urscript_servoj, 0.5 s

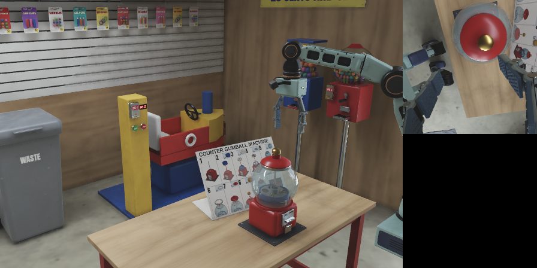R joints -37 17 -12 64 4 100 113, 445 230 1179, -2 0 -100, 100 7 -2, 90. Torso joints 263. Base. Camera -413 1361 1604, 73 -60 -31, -64 -77 0
servoj([-0.6419, 0.3045, -0.2016, 1.1164, 0.0676, 1.7453, 1.9640])
rq_move(88)
set_torso([0.263])
set_base([0.000, 0.000, 0.0000])

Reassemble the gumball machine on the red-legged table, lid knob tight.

halt
